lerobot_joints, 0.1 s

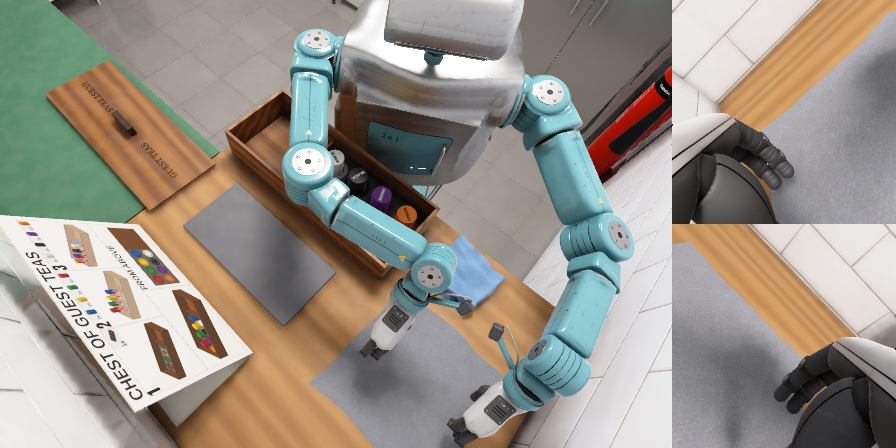R joints 105 -7 -91 64 54 -96 98, 622 42 48, -1 0 -100, 88 -48 -1, 49, tips 15 15 124, 21 79 125, 4 78 125. L joints 91 33 -64 64 72 -65 -1, 715 219 49, -1 0 -100, -88 47 1, 49, tips 15 -15 124, 21 -79 125, 4 -79 125. Torso joints 172. Base. Camera 775 -49 844, -43 -8 -90, -25 97 3
{"right_j1.pos": 104.8, "right_j2.pos": -7.2, "right_j3.pos": -90.8, "right_j4.pos": 64.1, "right_j5.pos": 54.1, "right_j6.pos": -95.5, "right_j7.pos": 97.9, "right_grip.pos": 51, "right_thumb_x.pos": 15.1, "right_thumb_y.pos": 14.9, "right_thumb_z.pos": 124.4, "right_index_x.pos": 21.1, "right_index_y.pos": 79.0, "right_index_z.pos": 125.4, "right_middle_x.pos": 3.7, "right_middle_y.pos": 78.5, "right_middle_z.pos": 125.1, "left_j1.pos": 91.3, "left_j2.pos": 32.7, "left_j3.pos": -63.6, "left_j4.pos": 64.1, "left_j5.pos": 72.4, "left_j6.pos": -65.2, "left_j7.pos": -1.5, "left_grip.pos": 51, "left_thumb_x.pos": 14.7, "left_thumb_y.pos": -14.8, "left_thumb_z.pos": 123.9, "left_index_x.pos": 21.2, "left_index_y.pos": -78.5, "left_index_z.pos": 125.4, "left_middle_x.pos": 3.7, "left_middle_y.pos": -78.8, "left_middle_z.pos": 125.4, "t1.pos": 172.4, "forward.pos": 0.0, "left.pos": 0.0, "turn_left.pos": 0.0}

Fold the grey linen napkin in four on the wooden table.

{"right_j1.pos": 104.3, "right_j2.pos": -7.1, "right_j3.pos": -91.0, "right_j4.pos": 61.6, "right_j5.pos": 53.5, "right_j6.pos": -93.7, "right_j7.pos": 96.1, "right_grip.pos": 50, "right_thumb_x.pos": 15.2, "right_thumb_y.pos": 14.6, "right_thumb_z.pos": 124.3, "right_index_x.pos": 21.2, "right_index_y.pos": 78.8, "right_index_z.pos": 125.4, "right_middle_x.pos": 3.7, "right_middle_y.pos": 78.1, "right_middle_z.pos": 125.1, "left_j1.pos": 91.7, "left_j2.pos": 29.9, "left_j3.pos": -63.7, "left_j4.pos": 59.6, "left_j5.pos": 72.1, "left_j6.pos": -64.1, "left_j7.pos": -3.3, "left_grip.pos": 51, "left_thumb_x.pos": 14.9, "left_thumb_y.pos": -15.2, "left_thumb_z.pos": 123.9, "left_index_x.pos": 21.2, "left_index_y.pos": -78.1, "left_index_z.pos": 125.4, "left_middle_x.pos": 3.6, "left_middle_y.pos": -78.8, "left_middle_z.pos": 125.4, "t1.pos": 172.4, "forward.pos": 0.0, "left.pos": 0.1, "turn_left.pos": 0.0}
